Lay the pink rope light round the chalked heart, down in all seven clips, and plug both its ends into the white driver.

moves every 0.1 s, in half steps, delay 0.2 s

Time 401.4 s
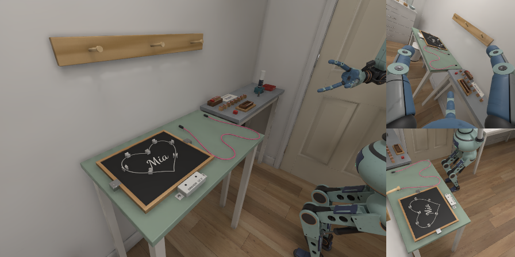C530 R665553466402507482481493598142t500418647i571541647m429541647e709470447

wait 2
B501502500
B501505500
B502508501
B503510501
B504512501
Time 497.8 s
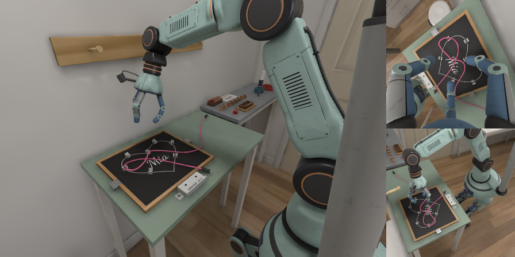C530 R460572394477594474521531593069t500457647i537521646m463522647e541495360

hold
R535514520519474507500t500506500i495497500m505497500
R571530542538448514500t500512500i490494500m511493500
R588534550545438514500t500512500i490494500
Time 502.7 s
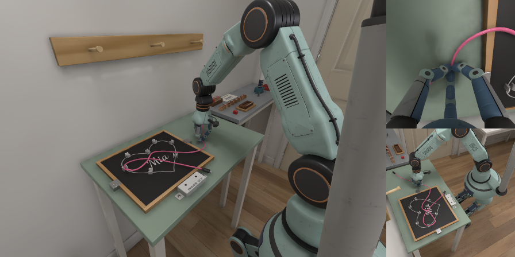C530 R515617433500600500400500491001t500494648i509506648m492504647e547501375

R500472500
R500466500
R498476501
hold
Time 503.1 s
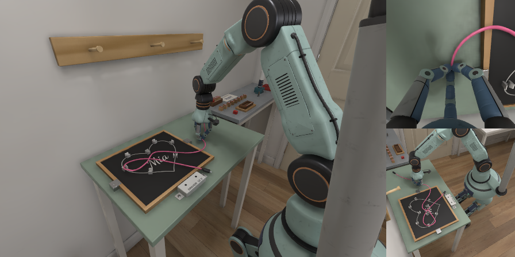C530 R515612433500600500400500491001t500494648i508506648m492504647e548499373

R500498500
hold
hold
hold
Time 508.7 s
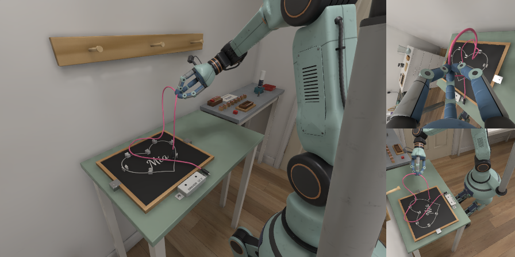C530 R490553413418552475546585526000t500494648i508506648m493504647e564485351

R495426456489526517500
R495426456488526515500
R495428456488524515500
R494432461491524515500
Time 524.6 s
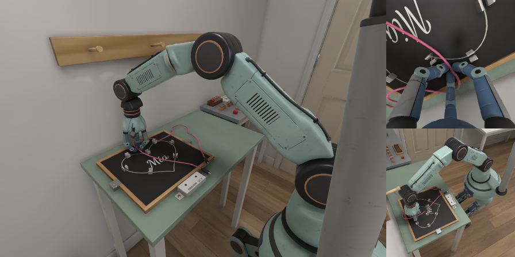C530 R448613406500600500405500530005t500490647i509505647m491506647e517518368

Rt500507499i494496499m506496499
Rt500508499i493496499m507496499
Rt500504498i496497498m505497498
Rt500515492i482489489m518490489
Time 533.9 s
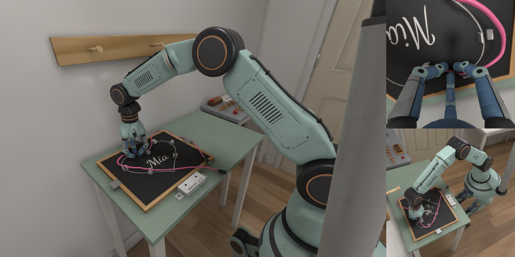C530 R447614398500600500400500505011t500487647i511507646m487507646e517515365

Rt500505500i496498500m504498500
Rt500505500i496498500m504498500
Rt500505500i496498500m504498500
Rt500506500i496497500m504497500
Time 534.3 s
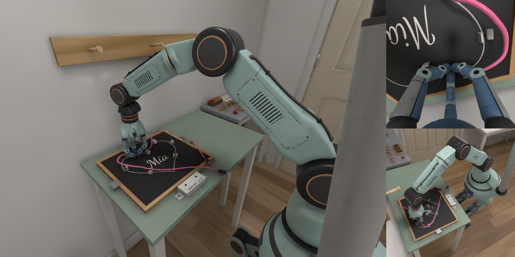C530 R447614398500600500400500505002t500493647i507505647m491506647e517515365

Rt500506499i495497499m505497499
Rt500506499i494496499m506496499
R499512498i494496499m506495499
Rt500505498i496497498m504497498
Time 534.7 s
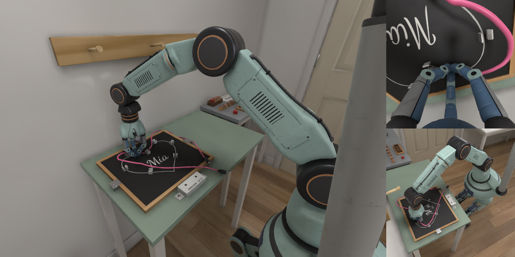C530 R447614398500600500400500505000t500494648i506504648m492506648e517515364

Rt500516491i483490488m517489488
Rt500526483i472484476m528483477
Rt500531479i467480469m533480470
hold
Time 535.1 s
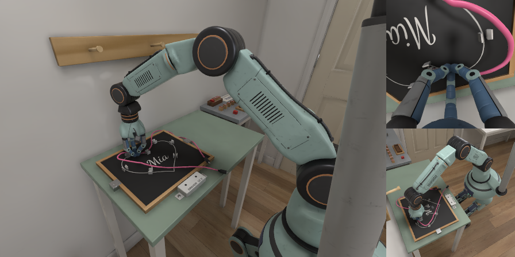C530 R447614398500600500400500505000t500495648i505504648m493505648e517515364

hold
R497500499
R497488499
R500476500
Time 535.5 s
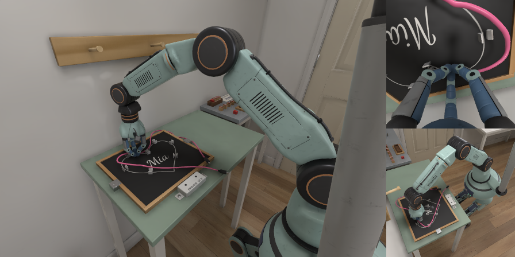C530 R447614398500600500400500505000t500496648i505504648m494505648e517515364

R500470500
R500480500
hold
hold
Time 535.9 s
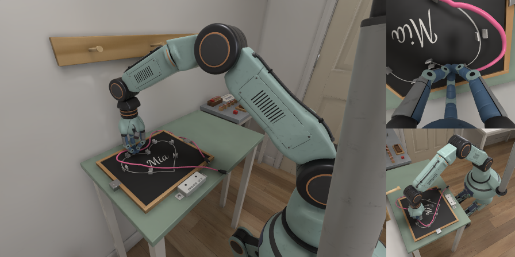C530 R447609398500600500400500505000t500496648i505504648m494505648e519514364

hold
hold
R516500506500516500500
R533498514500530500500
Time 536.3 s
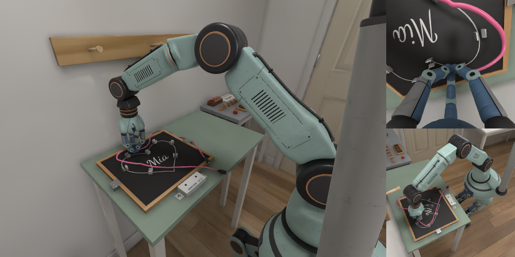C530 R447609398500600500400500505000t500496648i505504648m494505648e519514364

R540498517500536500500
R539498515500538500500
R539498513501536497500
R540498510501534497500
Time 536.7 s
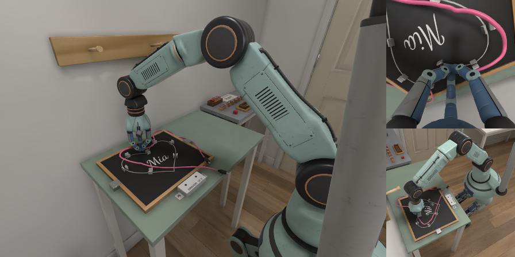C530 R455609401499600500405499530000t500496648i505504648m494505648e523510365

R528500506
R512502504500502500500
R497508499500490500500
R492512498500484500500
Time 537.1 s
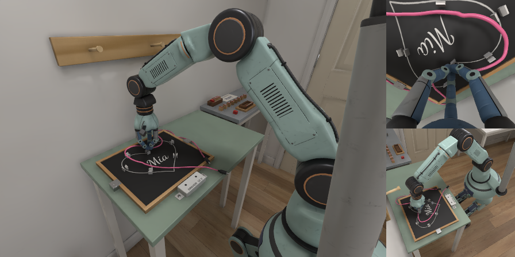C530 R461609403500600500410500543000t500496648i505504648m494505648e526507365

R492510498
R497504499500496500500
R500500500
hold
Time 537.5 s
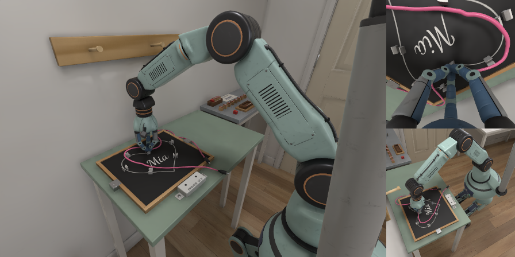C530 R460610403500600500407500537000t500496648i505504648m494505648e525508365

Rt500528480i468480470m532480471
R500498500t500518487i478486480m522486481
Rt500496496i500498494m501498494
Rt500482499i516508498m486507498
Rt500478500i519510500m483509500
Rt500483501i515509502
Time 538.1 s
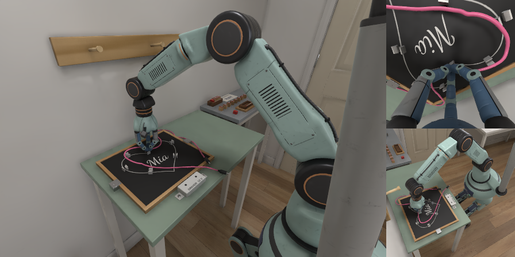C530 R460610403500600500407500537002t500491646i507505645m492504644e525508365

Ri508504501m492505501
hold
R500498500m499500500
R500490500
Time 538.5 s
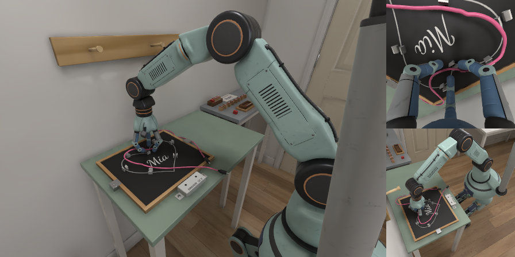C530 R460610403500600500407500537036t500474647i522513646m478513646e525508365

R498480501500498500500
R496476501500486500500
R494476502500472500500
R494476502500466500500
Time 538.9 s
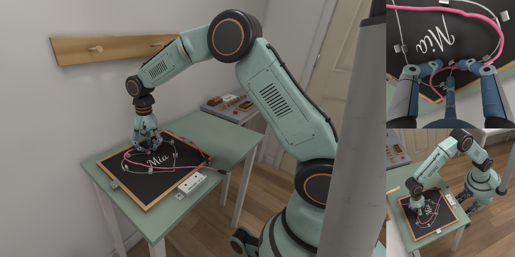C530 R459606403500600500405500533036t500474647i522513646m477513646e526507364

R496476501498468501500
R497484499498480501500
R498494501500494500500
hold
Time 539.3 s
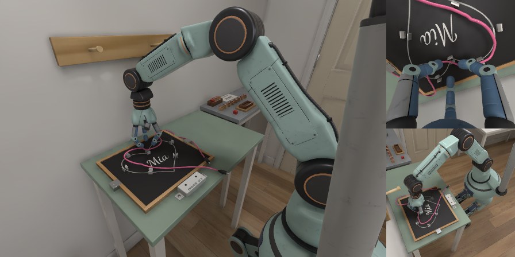C530 R458602403500600500401500512036t500474647i522513646m477513646e527506364

hold
R501498502500466500500t500496500i504502500m496502500
R502496506500430500500
R500494507498416501500m497502500
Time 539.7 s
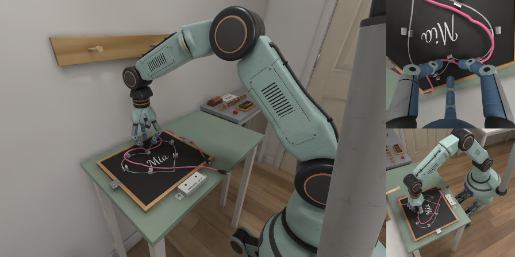C530 R458602403500600500400500509036t500474647i523513646m477513646e527506364

R500494507498418501500
R500494507500416500500
R499494506500416500500
R499496506498418501500
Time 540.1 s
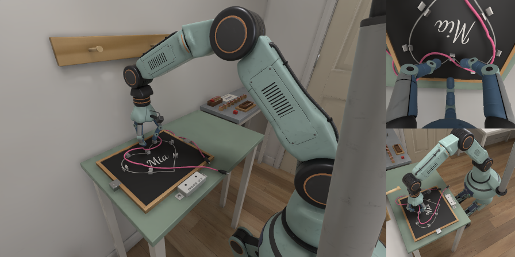C530 R458600405500600500414500449044t500470647i526515646m474515646e527506364

R500496507498416501500
R500496507500416500500
R500496507500422500500
R501496504500452500500
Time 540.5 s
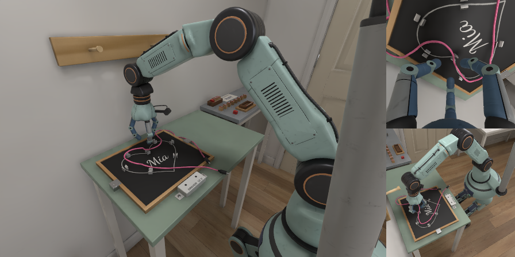C530 R458599406500600500468500405044t500470647i526515646m474515646e527507365

R499498503500482500500
hold
hold
R496504493500532500500
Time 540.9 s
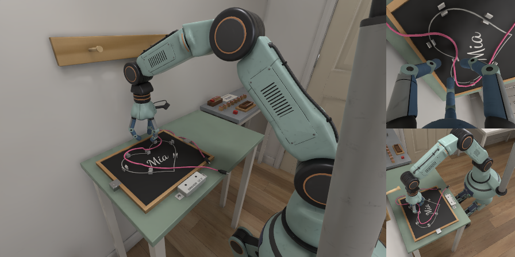C530 R458599407500600500489500401044t500470647i526515646m474515646e527507365

R492508488500564500500
R490508488502578499500
R491508489502578499500
R490508488500578500500
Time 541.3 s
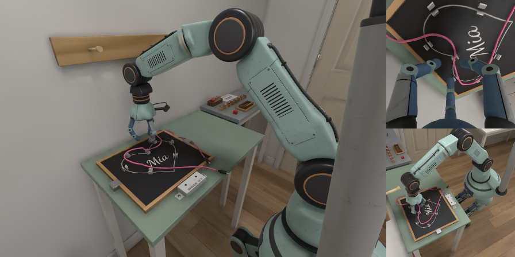C530 R457600405500600500459500409044t500470647i526515646m474515646e526507365

R490508488500576500500
R491508489502578499500
R492508488502572499500
R495504492500546500500
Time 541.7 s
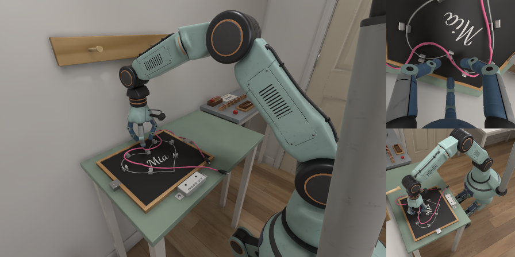C530 R455601403500600500416500446044t500470647i526515646m474515646e524508364

hold
hold
hold
Rt500491500i491495502m509495502
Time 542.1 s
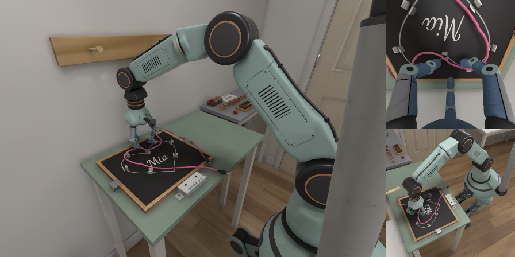C530 R454602402500600500404500471044t500470647i526515646m474515646e524509364

hold
Ri491495502m509495502
Ri489494500m511494500
Ri488493498m512493498
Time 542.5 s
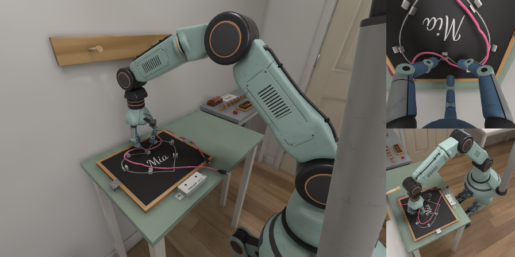C530 R454602402500600500404500471037t500461647i518510649m482510649e524509364

hold
Ri494497498
hold
hold
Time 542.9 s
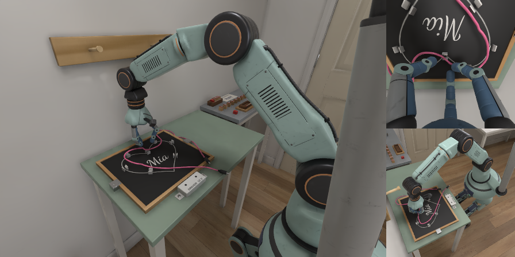C530 R454602402500600500404500471022t500461647i508504647m492504647e524509364

R499514498
R499526498
R499526498
R500516500
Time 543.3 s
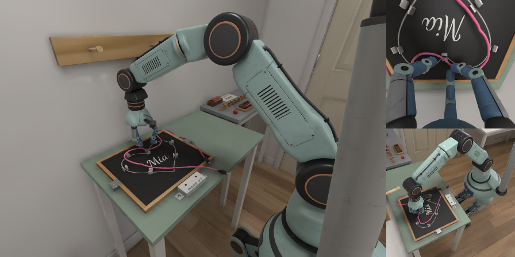C530 R454605401500600500404500471021t500461647i508504647m493504647e523510364

R500512500
R500512500
R500512500
R500510500
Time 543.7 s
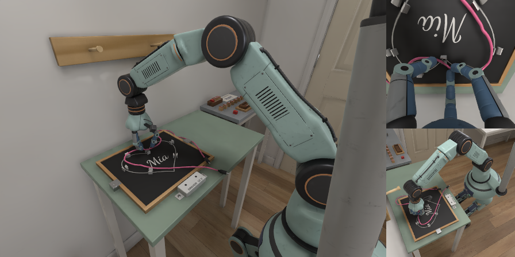C530 R454608401500600500404500471021t500461647i508504647m493504647e522511365

hold
hold
hold
R500506500
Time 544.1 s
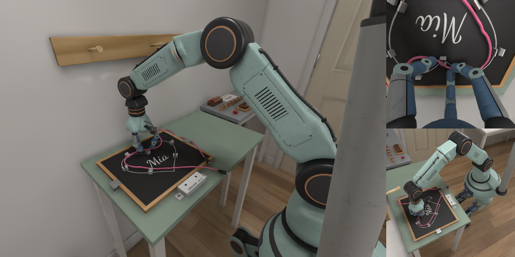C530 R454609401500600500404500471022t500460647i508504647m493504647e522511365

R501510502500502500500
R501510502
R498508501
R498508501
